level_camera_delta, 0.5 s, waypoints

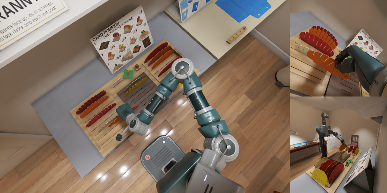R -121 898 153, -10 99 10, -65 -14 75, 0, tips 15 40 124, 24 53 125, 7 52 125, -10 40 58, -21 40 53. Base. Camera 1082, 1 96 28, 100 -1 0

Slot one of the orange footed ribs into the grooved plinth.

R588517586524499528500t502512495i499494498m499493496r500501498l500501499 B500499500
